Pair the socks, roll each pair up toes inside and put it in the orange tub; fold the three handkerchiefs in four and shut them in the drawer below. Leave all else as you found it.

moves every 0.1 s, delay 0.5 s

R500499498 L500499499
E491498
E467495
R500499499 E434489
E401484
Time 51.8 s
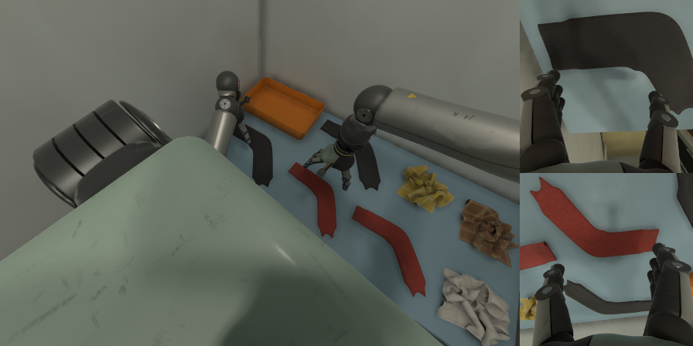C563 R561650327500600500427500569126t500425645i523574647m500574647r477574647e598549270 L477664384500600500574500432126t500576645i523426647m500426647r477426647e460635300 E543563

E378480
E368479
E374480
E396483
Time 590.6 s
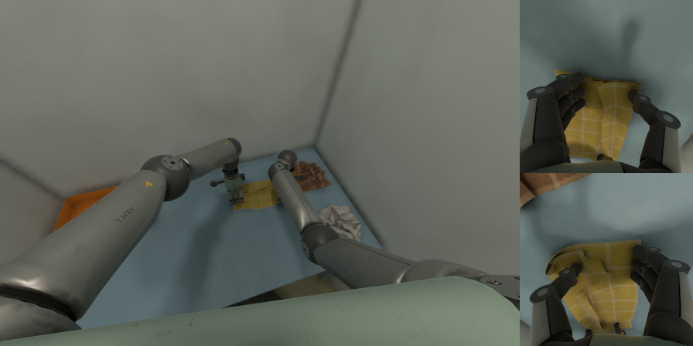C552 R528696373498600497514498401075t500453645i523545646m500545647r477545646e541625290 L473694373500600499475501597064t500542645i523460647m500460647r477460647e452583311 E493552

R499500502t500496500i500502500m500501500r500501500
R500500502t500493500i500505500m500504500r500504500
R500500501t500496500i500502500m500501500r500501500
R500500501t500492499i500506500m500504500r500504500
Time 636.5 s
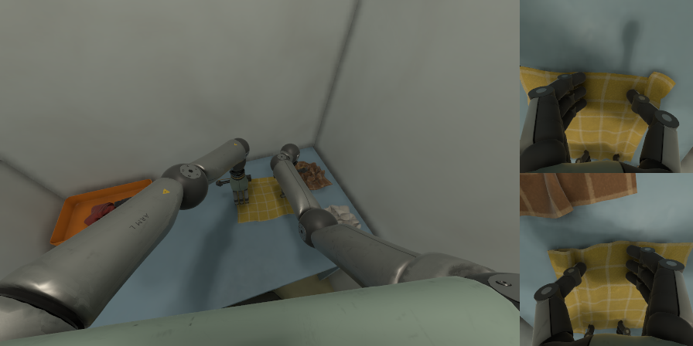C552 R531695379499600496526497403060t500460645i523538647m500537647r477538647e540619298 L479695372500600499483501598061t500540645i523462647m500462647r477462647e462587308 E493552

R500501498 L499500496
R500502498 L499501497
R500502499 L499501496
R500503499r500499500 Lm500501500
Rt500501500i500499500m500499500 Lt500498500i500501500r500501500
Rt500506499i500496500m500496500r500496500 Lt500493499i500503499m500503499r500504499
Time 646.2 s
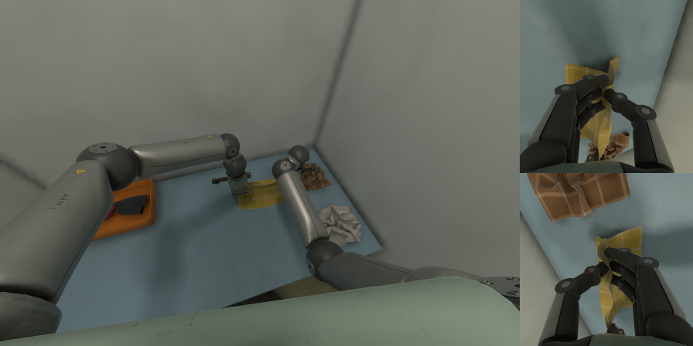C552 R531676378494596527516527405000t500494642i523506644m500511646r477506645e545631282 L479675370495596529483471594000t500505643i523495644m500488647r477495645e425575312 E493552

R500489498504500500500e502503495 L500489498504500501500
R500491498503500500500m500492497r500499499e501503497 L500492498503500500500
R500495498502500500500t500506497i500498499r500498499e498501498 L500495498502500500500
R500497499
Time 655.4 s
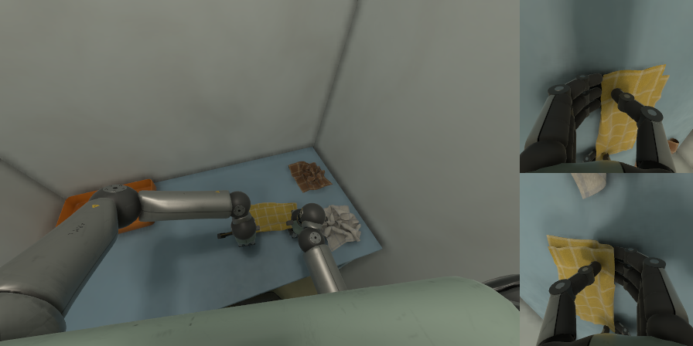C552 R539695332493596526516527405015t500483645i523515646m500515646r477515646e558640231 L487694325495596528483471594013t500516645i523485646m500485647r477485647e422598303 E493552

R502500486496499499500 L503500486496500499500t500507500i500493500m500492500r500492500
R502500485 L502500485e502497502
R503499485499500500500 L502499485499500500500r500497500e503492506
R502497485 L502497486m500499500e503494505
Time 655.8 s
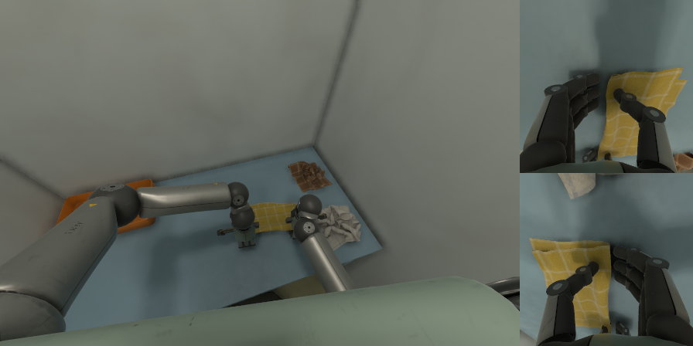C552 R540695329496600508517508402023t500479645i523520646m500519646r477519646e565641241 L487694322498599510483490598021t500520645i523481646m500482647r477482647e421597303 E493552

R502493487 L502493487e502492505
R502490490 L502489490e503487507
R501487493 L502486493e502486508
R500485496 L501486496e502486508
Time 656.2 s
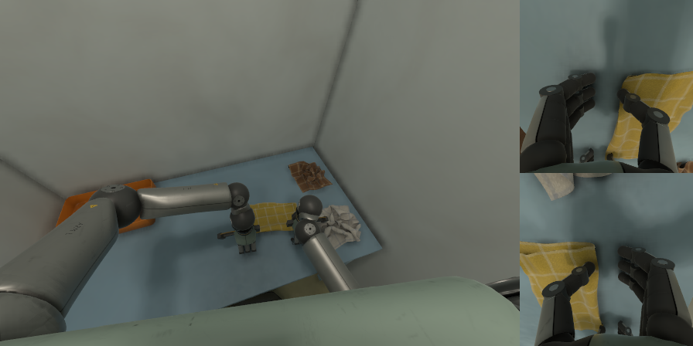C552 R541696324498600502518502402035t500473645i523526646m500526646r477526646e569640240 L489695316499600504483496598034t500526645i523475646m500475647r477475647e422597303 E493552

R500490498 L500490498e501490505
L500496499
hold
hold
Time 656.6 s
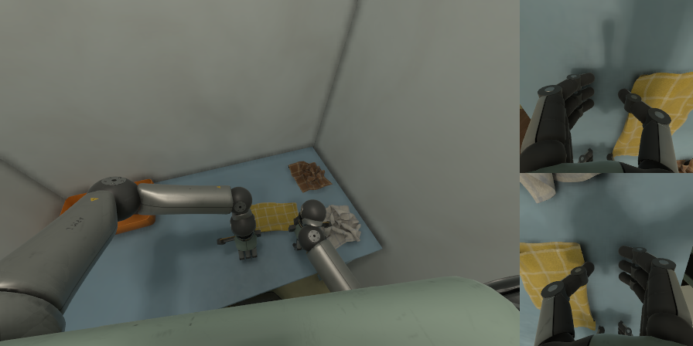C552 R542693319498600501517502402037t500472645i523526646m500526646r477526646e573640236 L489692311499600504483496598036t500527645i523474647m500474647r477474647e422593305 E493552

B499500500
R500499499 B492497500
B480493500
B466489500
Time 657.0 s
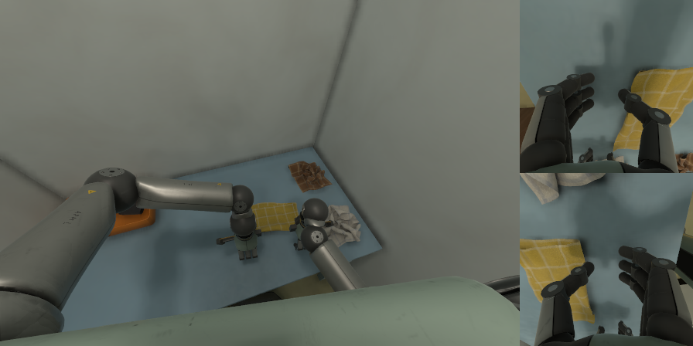C552 R542689318498600501517502402037t500472645i523526646m500526646r477526646e576639237 L490688310499600504482496598036t500527645i523474647m500474647r477474647e423589307 E493552

B456485500
B448482500
B445482500
B445482500
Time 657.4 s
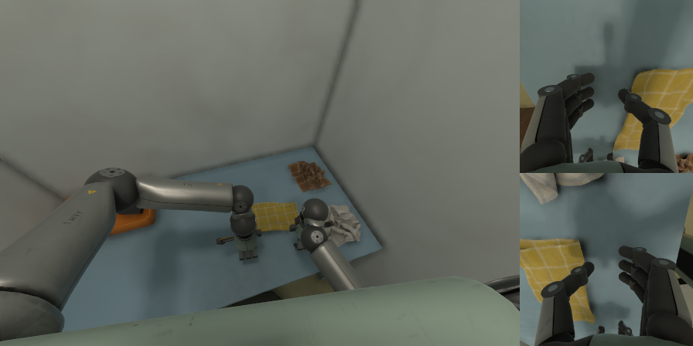C552 R542689317498600501517501401037t500472645i523526646m500526646r477526646e576639236 L490688310499600503482497598036t500527645i523474647m500474647r477474647e423589306 E493552

B451484500
B460486500
B473491500
B486495500
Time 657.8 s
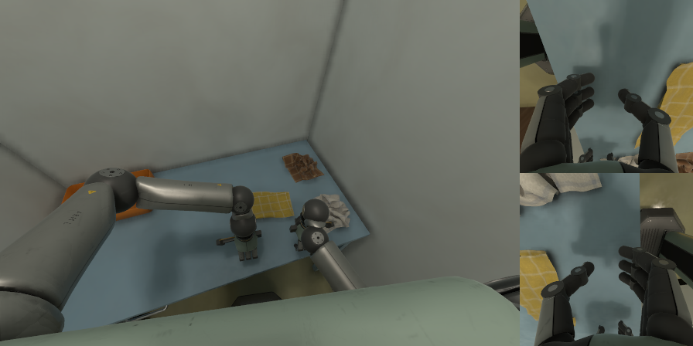C552 R542689317498600501517502402037t500472645i523526646m500526646r477526646e577639236 L490688310499600504483496598036t500527645i523474647m500474647r477474647e423589307 E493552

hold
hold
hold
hold
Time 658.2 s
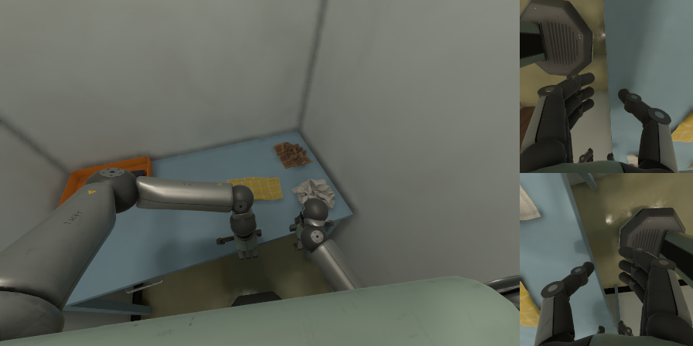C552 R542689319497600502517502402037t500472645i523526646m500526646r477526646e576639237 L489688311499600504483496598036t500527645i523474647m500474647r477474647e423589307 E493552

hold
hold
hold
hold
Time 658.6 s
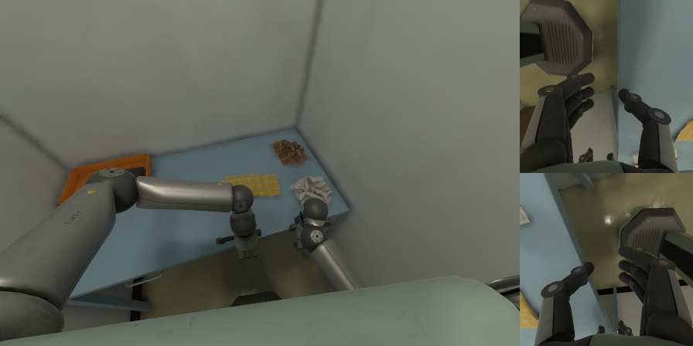C552 R542689318498600501517502402037t500472645i523526646m500526646r477526646e575639237 L489688311499600503482496598036t500527645i523474647m500474647r477474647e423589307 E493552

hold
hold
E510503
E535510
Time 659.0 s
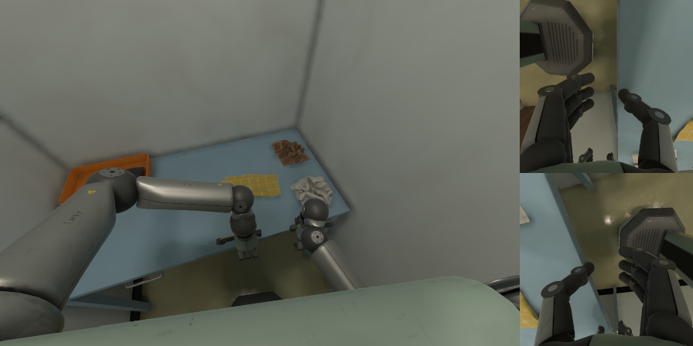C552 R542689318498600501517502402037t500472645i523526646m500526646r477526646e576639237 L490688310499600504482496598036t500527645i523474647m500474647r477474647e423589307 E493552

E567520
E596528
E611533
E608532
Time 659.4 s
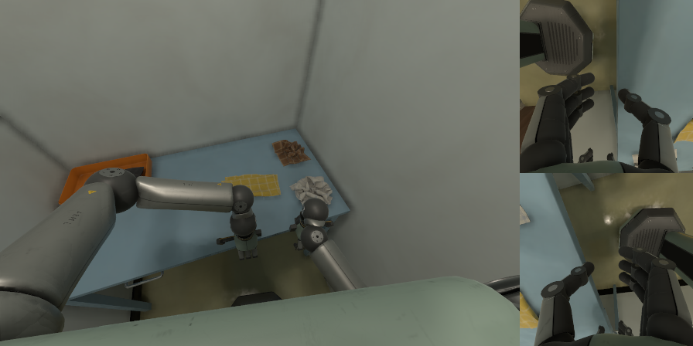C552 R542689318498600501517502401037t500472645i523526646m500526646r477526646e576639237 L490688310499600503482496598036t500527645i523474647m500474647r477474647e423589307 E493552

E586526
E552515
hold
hold
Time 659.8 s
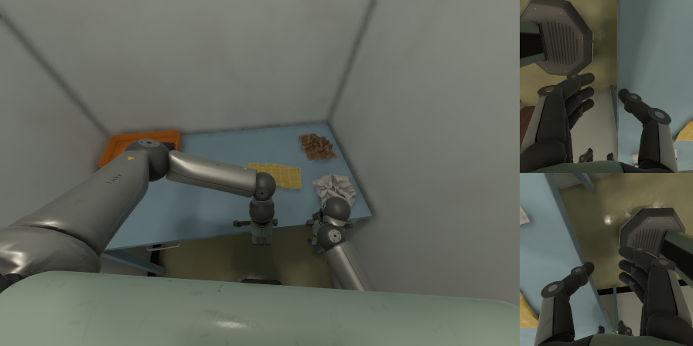C555 R556688310498600502500502400037t500472645i523526646m500526646r477526646e575638225 L503687312500600504500496600036t500527645i523474647m500474647r477474647e437588321 E503555

hold
hold
hold
hold
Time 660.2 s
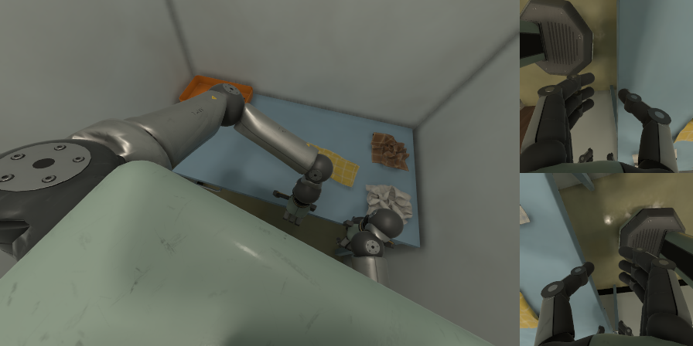C562 R583686282499600502457502410037t500472645i523526646m500526646r477526646e564636196 L536685306501600503542496590036t500527645i523474647m500474647r477474647e480586342 E528562

L491498503t500502500i500498500m500499500r500499500
L482498508t500505500i500495500m500495500r500495500
L473497513501500499500
L466497516502500499500
L460498518502500499500
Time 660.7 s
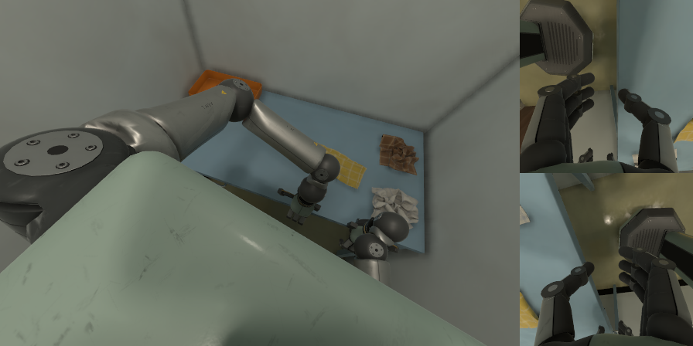C563 R585686278499600502453502412037t500472645i523526646m500526646r477526646e562636194 L540685304502600503547496588036t500527645i523474647m500474647r477474647e485586343 E531563

L457498518
L457498517502500499500
L456499516502500499500
L456500515503500499500e451490504
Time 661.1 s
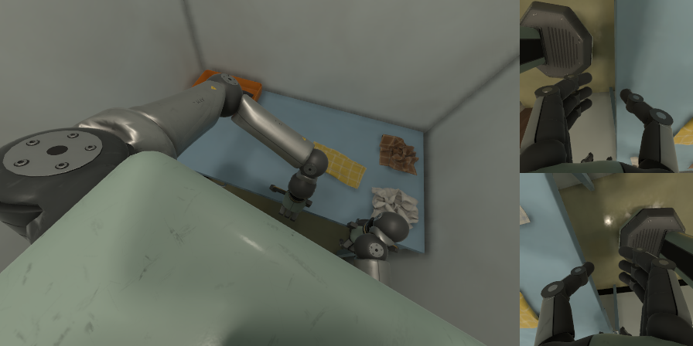C563 R585686278499600502453502412037t500472645i523526646m500526646r477526646e562636193 L531684309502600504547495588043t500531645i523470647m500470647r477470647e478585346 E531563

L456500515504499498500e450489500
L455500513506499497500e445490495
L451501511508498496500e438491488
L450503509508498496500e433490481
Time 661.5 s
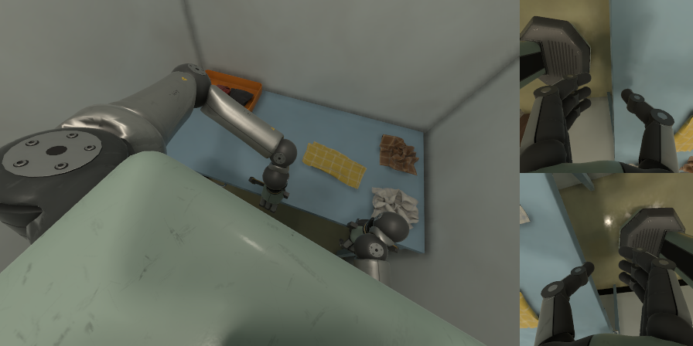C563 R586686278499600502453502412037t500472645i523526646m500526646r477526646e562636193 L513684316504600507547492588045t500532645i523469647m500469647r477469647e459582351 E531563

L448504508508498496500e428487472
L452505505508498496500e429488464
L456505503508498496500e436489459
L457505503509498496500e448489460
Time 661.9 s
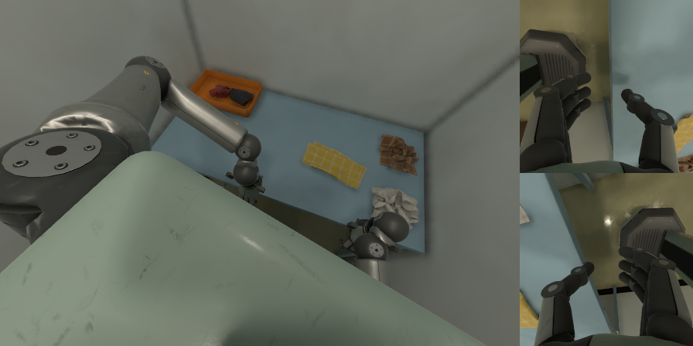C563 R586686278499600502453502412037t500472645i523526646m500526646r477526646e562636193 L496684322506599513546486588045t500532645i523469647m500469647r477469647e436578351 E531563

L460506503509498495500e463491467
L464507502510498495500e477500475
L470508501512499494500e489509484
L472510500514499494500e497520488
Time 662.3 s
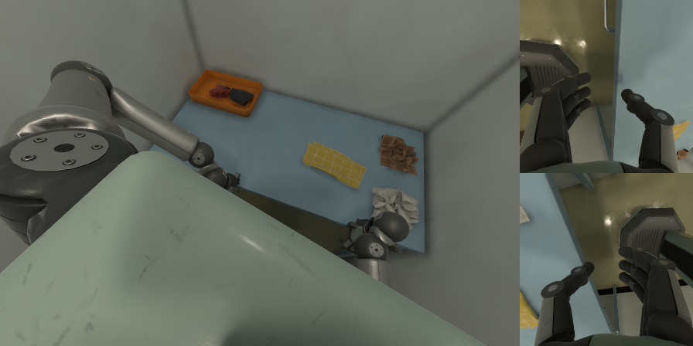C563 R586686278499600502453502412037t500472645i523526646m500526646r477526646e563636193 L472686326512596526541472587045t500532645i523469647m500469647r477469647e407573339 E531563

L476512498515499493500e503529490
L477516496515499493500e506537488
L480518496516499493500e508541485
L482519495516499493500e509544480
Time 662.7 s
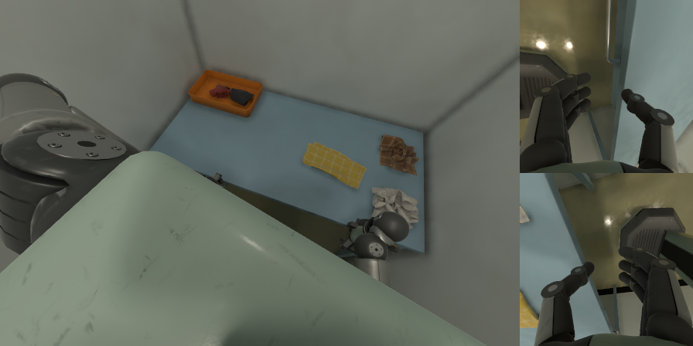C563 R586686278499600502453502412037t500472645i523526646m500526646r477526646e563636194 L455689328516591539536458583045t500532645i523469647m500469647r477469647e390570325 E531563

L484519495516499493500e509544474
L488519496515499493500e509542470
L491519496515499494500e507539462
L493518497515499494500e504536452
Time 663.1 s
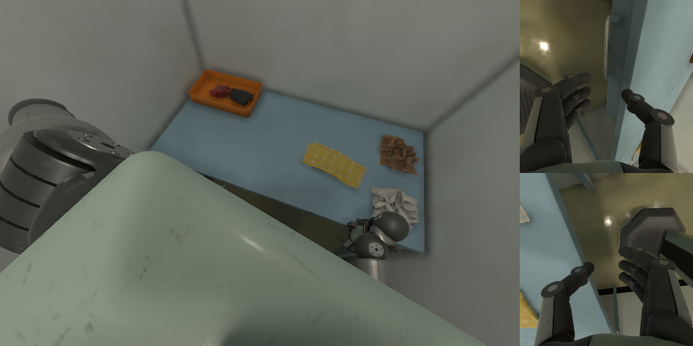C563 R586686278499600502453502412037t500472645i523526646m500526646r477526646e563636194 L443695328523579557530438573045t500532645i523469647m500469647r477469647e390580320 E531563

L493518497515499494500e504533444
L493518497515499494500e511533441
L493518498515499495500e522534440
L495517498513499496500e531534444
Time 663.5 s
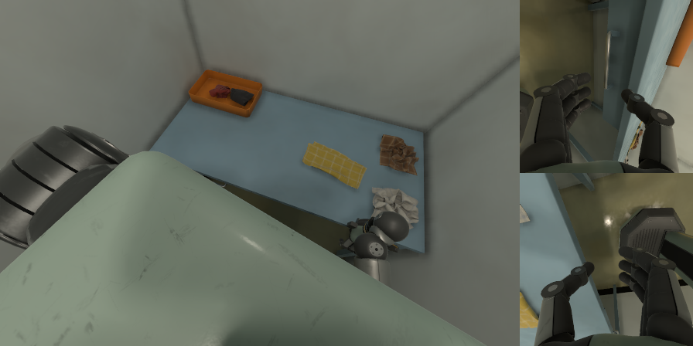C563 R586686278499600502453502412037t500472645i523526646m500526646r477526646e563636194 L437703327530560574522420556045t500532645i523469647m500469647r477469647e393598310 E531563

L496515499511499496500e541532451
L498510504510500496500e551532461
L498508502508499498500e559529471
L497507495503499500500e545519483
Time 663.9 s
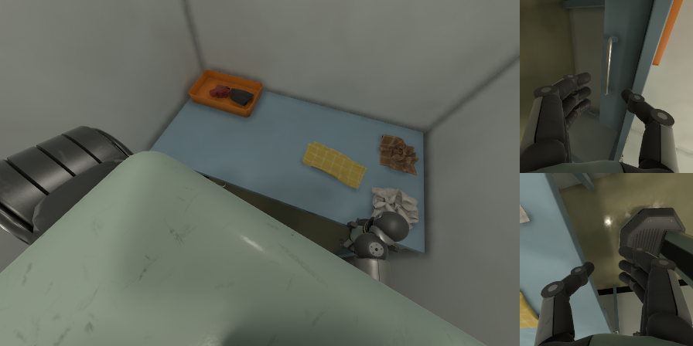C563 R586686278499600502453502412037t500472645i523526646m500526646r477526646e563636194 L434711327534539586514408536045t500532645i523469647m500469647r477469647e396613287 E531563

Le520507493
hold
L499500500
hold
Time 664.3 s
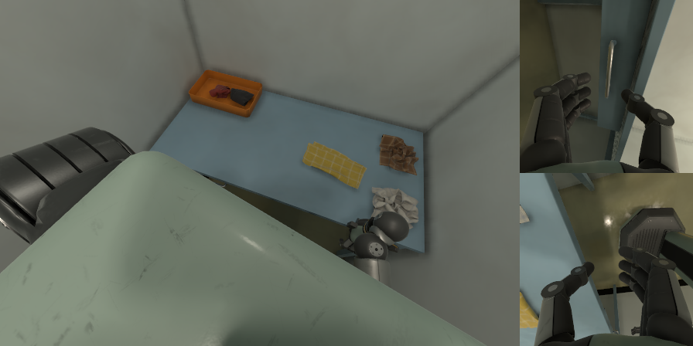C563 R586686278499600502453502412037t500472645i523526646m500526646r477526646e563636194 L433716328536521591507402520045t500532645i523469647m500469647r477469647e414628265 E531563

hold
L501499502
L503500506
L504501510501500500500
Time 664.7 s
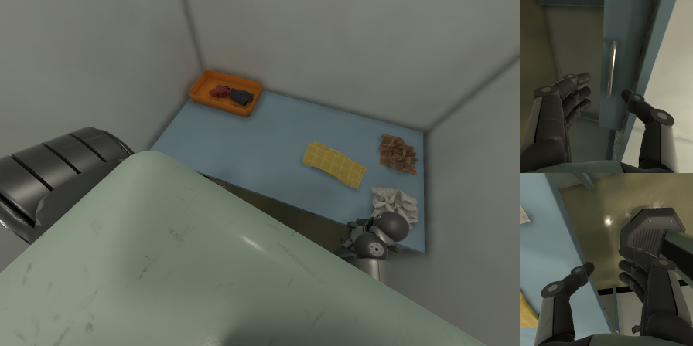C563 R586686278499600502453502412037t500472645i523526646m500526646r477526646e563636194 L432717327536521591507402519045t500532645i523469647m500469647r477469647e426632261 E531563

L506502514e505502505
L507502516502499499500e503501505
L508501518e504502506
L508502519e502502508
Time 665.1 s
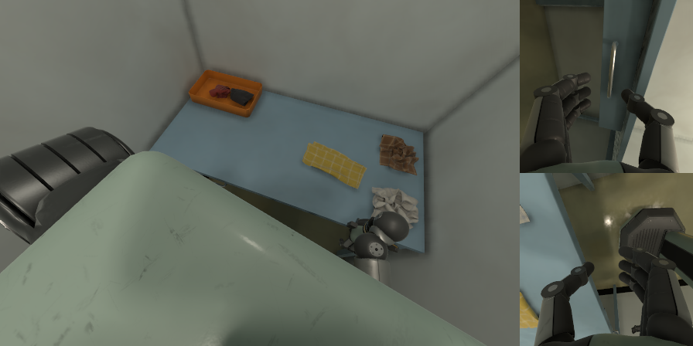C563 R586686278499600502453502412037t500472645i523526646m500526646r477526646e563636194 L432718327535521591507402519045t500532645i523469647m500469647r477469647e426632261 E531563

L507501519501500500500e497499507
L507501519e494499506
L507501518
L507501517
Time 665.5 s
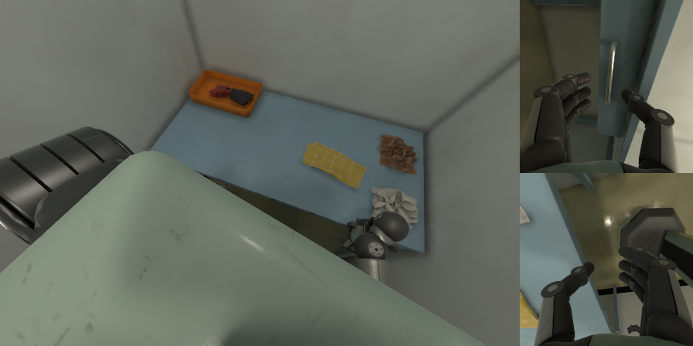C563 R586686278499600502453502412037t500472645i523526646m500526646r477526646e563636194 L435718334535518592506402517046t500532645i523469647m500469647r477469647e427633263 E531563

L506501515
L505500512
L504499509
L502500504
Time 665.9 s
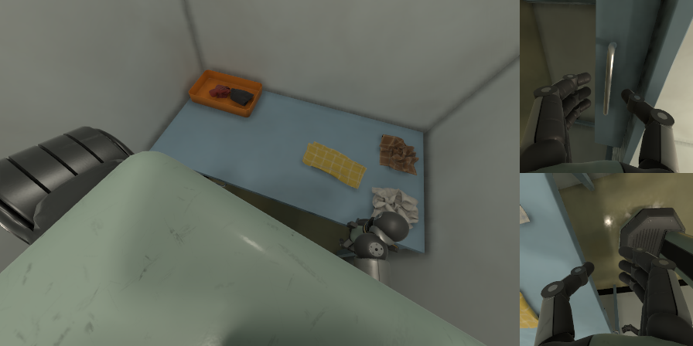C563 R586686278499600502453502412037t500472645i523526646m500526646r477526646e563636194 L438719341535517592506401516045t500532645i523469647m500469647r477469647e427633266 E531563

L500500501
hold
hold
hold
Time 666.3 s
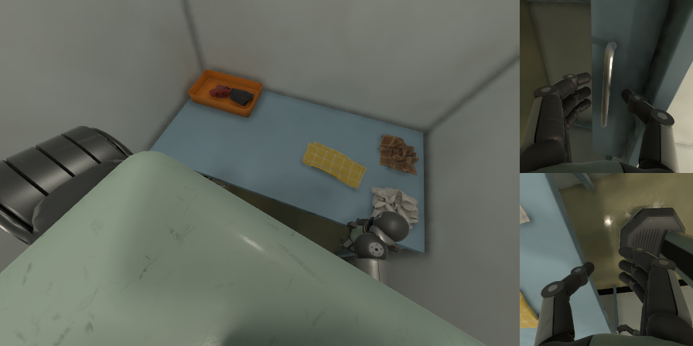C563 R586686278499600502453502412037t500472645i523526646m500526646r477526646e563636194 L441719349535517592506401516045t500532645i523469647m500469647r477469647e427634270 E531563

hold
hold
L501500498
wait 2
L500499500t500499500m500501500r500501500
L500498502t500495500i500504500m500504500r500504500
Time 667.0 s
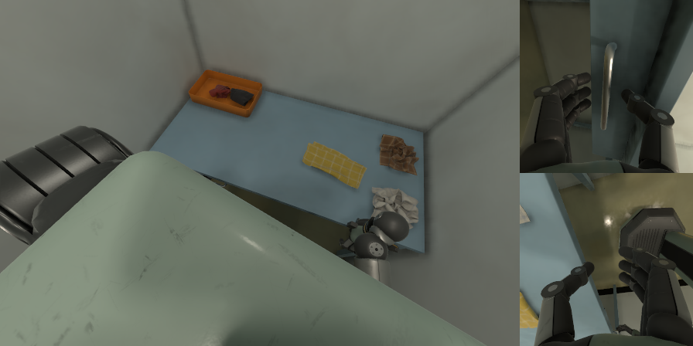C563 R586686278499600502453502412037t500472645i523526646m500526646r477526646e563636194 L441720350535517592506401516045t500532645i523469647m500469647r477469647e428634271 E531563

L501498503500501500500t500494500i500505500m500505500r500505500
Lt500494500i500505500m500505500r500505500
Lt500494500i500505500m500505500r500505500
Lt500494500i500505500m500505500r500505500
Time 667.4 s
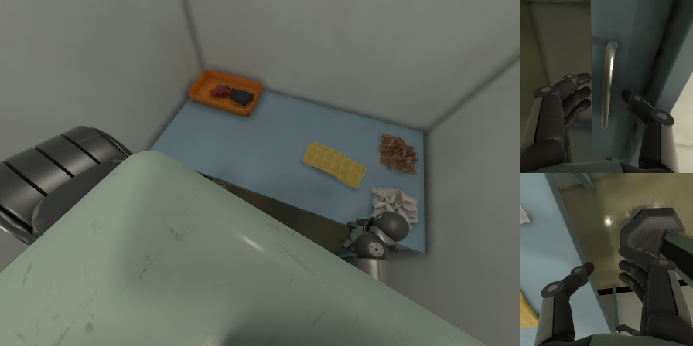C563 R586686278499600502453502412037t500472645i523526646m500526646r477526646e563636194 L441720349535517592506401516045t500532645i523469647m500469647r477469647e428634271 E531563

Lt500494500i500505500m500505500r500505500
Lt500494500i500505500m500505500r500505500
Lt500494500i500505500m500505500r500505500
Lt500494500i500505500m500505500r500505500
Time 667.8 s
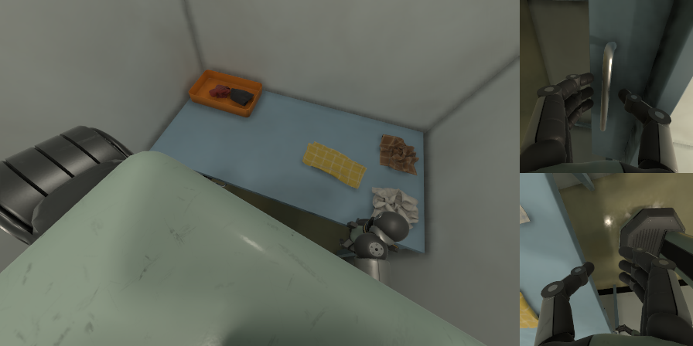C563 R586686278499600502453502412037t500472645i523526646m500526646r477526646e563636194 L442719350535517592506402516035t500527645i523474647m500474647r477474647e427633271 E531563

Lt500494500i500505500m500505500r500505500
Lt500494500i500505500m500505500r500505500
Lt500494500i500505500m500505500r500505500
Lt500494500i500505500m500505500r500505500
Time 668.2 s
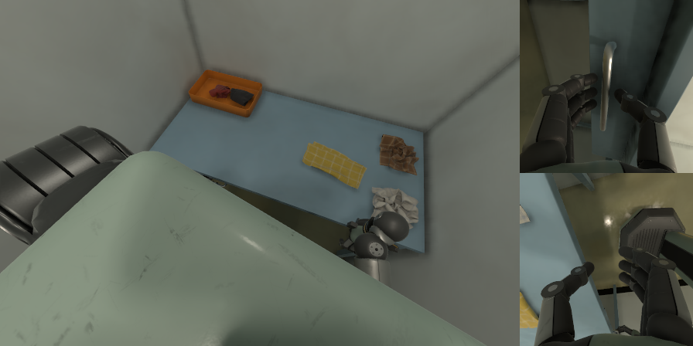C563 R586686278499600502453502412037t500472645i523526646m500526646r477526646e563636194 L442719350535517592506402516025t500521645i523479647m500479647r477479647e427633271 E531563

Lt500494500i500505500m500505500r500506500
Lt500494500i500505500m500505500r500506500
Li500505500m500506500r500506500
Lt500500499i500505500m500506500r500506500
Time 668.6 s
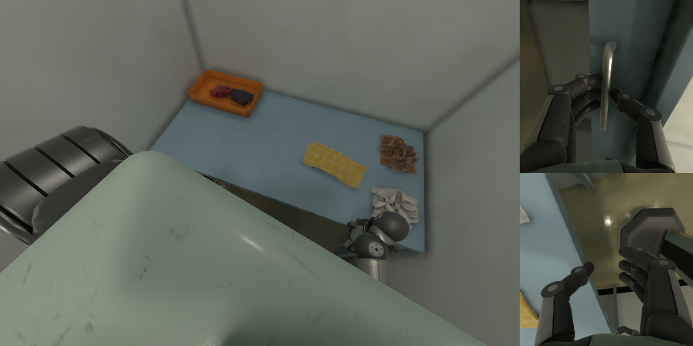C563 R586686278499600502453502412037t500472645i523526646m500526646r477526646e563636194 L442719350535517592506402516011t500514645i523485647m500485647r477485647e427633271 E531563

Lt500497499i500501500m500501500r500501500
Lt500490495i500503498m500504498r500504498
Lt500482491i500506497m500507496r500507496
Lt500478487i500510495m500510494r500510494
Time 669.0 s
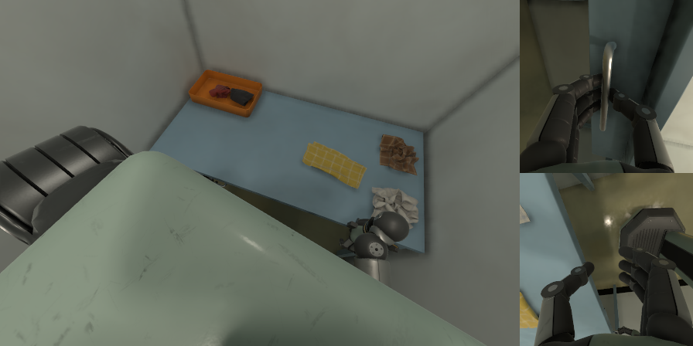C563 R586686278499600502453502412037t500472645i523526646m500526646r477526646e563636194 L442719350535517592506401516000t500508646i523491647m500490647r477491647e427633271 E531563

L499499498t500480489m500510495
Lr500509496
hold
hold
L498500494
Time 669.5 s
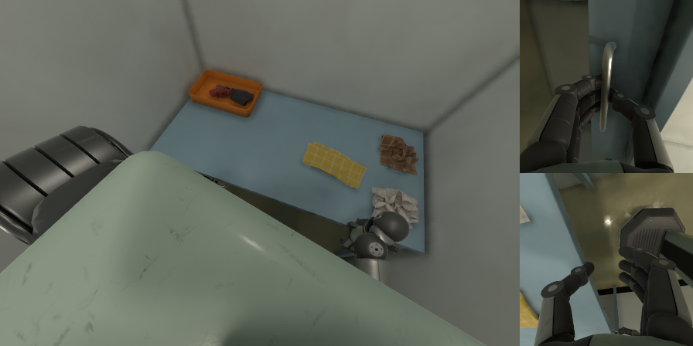C563 R586686278499600502453502412037t500472645i523526646m500526646r477526646e563636194 L442719351535517592506401516000t500506645i523493646m500493647r477494647e427633271 E531563

L497500492
L496500490
L495500487
L494500483
L492500480
